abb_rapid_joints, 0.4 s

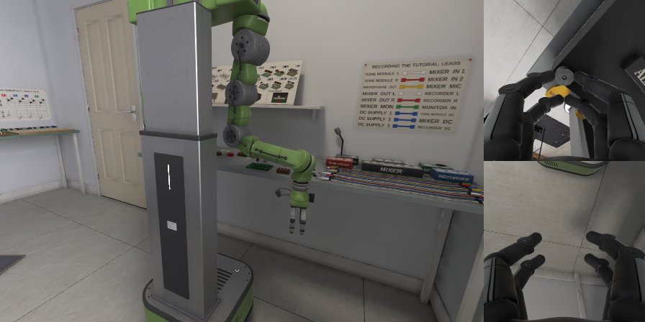R joints 101 -14 -5 102 149 101 36, 36 -434 660, 0 0 -100, 98 22 0, 60, tips 18 -38 147, 18 38 147, -18 38 147, -18 -38 147. L joints 59 17 56 19 138 119 -150, 336 641 867, -5 -4 -100, 64 -77 0, 24, tips 18 20 146, 18 -20 147, -18 -8 142, -18 8 143. Torso joints 729. Base. Camera -764 -577 1107, 87 42 -24, 44 -90 2
T_ROB_R: MoveAbsJ [100.9,-13.6,-4.5,101.7,149.1,100.7,35.5], vmax, fine, tool0;
T_ROB_R: g_MoveTo 60.0;
T_ROB_R: Set_thumb [18.4,-38.1,146.6];
T_ROB_R: Set_index [18.4,37.9,146.8];
T_ROB_R: Set_middle [-18.4,37.9,146.8];
T_ROB_R: Set_ring [-18.4,-37.9,146.8];
T_ROB_L: MoveAbsJ [59.3,17.1,56.2,19.4,138.5,118.5,-149.9], vmax, fine, tool0;
T_ROB_L: g_MoveTo 24.1;
T_ROB_L: Set_thumb [18.3,19.6,146.4];
T_ROB_L: Set_index [18.4,-20.5,146.9];
T_ROB_L: Set_middle [-18.4,-7.9,142.4];
T_ROB_L: Set_ring [-18.4,8.3,142.7];
Set_torso [729.5];
Set_base [0.0,0.0,0.0];

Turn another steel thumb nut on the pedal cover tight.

T_ROB_R: Set_thumb [18.4,-38.6,146.6];
T_ROB_R: Set_index [18.4,38.2,146.8];
T_ROB_R: Set_middle [-18.4,38.2,146.8];
T_ROB_R: Set_ring [-18.4,-38.2,146.8];
T_ROB_L: MoveAbsJ [59.5,17.8,49.4,28.8,139.5,123.0,-102.4], vmax, fine, tool0;
T_ROB_L: g_MoveTo 34.7;
T_ROB_L: Set_thumb [18.3,25.6,146.4];
T_ROB_L: Set_index [18.4,-25.1,146.9];
T_ROB_L: Set_middle [-18.4,-22.8,145.9];
T_ROB_L: Set_ring [-18.4,23.2,146.4];
Set_base [-0.1,0.1,0.0];
